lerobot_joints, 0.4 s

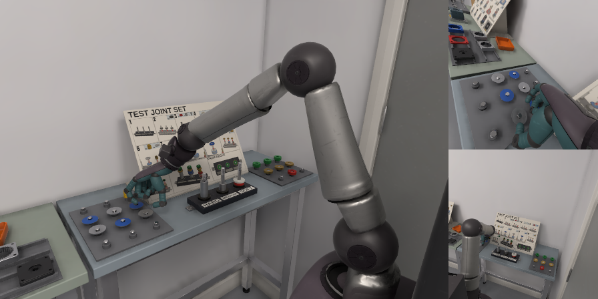R joints -10 25 -7 97 50 36 -51, 578 150 21, -11 23 -97, 90 43 0, 29, tips 16 17 107, 16 77 108, 6 44 74, -10 40 66, -21 39 60. Torso joints 486. Base. Camera -28 547 428, 61 -73 -32, -76 -64 3
{"j1.pos": -10.4, "j2.pos": 25.1, "j3.pos": -6.9, "j4.pos": 96.9, "j5.pos": 49.9, "j6.pos": 36.2, "j7.pos": -51.3, "grip.pos": 30, "thumb_x.pos": 15.8, "thumb_y.pos": 16.9, "thumb_z.pos": 107.2, "index_x.pos": 16.1, "index_y.pos": 77.3, "index_z.pos": 107.8, "middle_x.pos": 6.0, "middle_y.pos": 43.7, "middle_z.pos": 74.4, "ring_x.pos": -9.7, "ring_y.pos": 40.3, "ring_z.pos": 66.2, "little_x.pos": -21.2, "little_y.pos": 38.9, "little_z.pos": 59.7, "t1.pos": 486.2, "forward.pos": 0.0, "left.pos": 0.0, "turn_left.pos": 0.0}

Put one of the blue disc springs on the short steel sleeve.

{"j1.pos": -9.8, "j2.pos": 25.9, "j3.pos": -6.1, "j4.pos": 97.6, "j5.pos": 51.1, "j6.pos": 34.9, "j7.pos": -52.9, "grip.pos": 29, "thumb_x.pos": 15.7, "thumb_y.pos": 16.8, "thumb_z.pos": 107.2, "index_x.pos": 16.0, "index_y.pos": 77.4, "index_z.pos": 107.9, "middle_x.pos": 6.0, "middle_y.pos": 43.7, "middle_z.pos": 74.5, "ring_x.pos": -9.8, "ring_y.pos": 40.5, "ring_z.pos": 66.2, "little_x.pos": -21.0, "little_y.pos": 38.9, "little_z.pos": 60.1, "t1.pos": 486.2, "forward.pos": 0.0, "left.pos": 0.0, "turn_left.pos": 0.0}
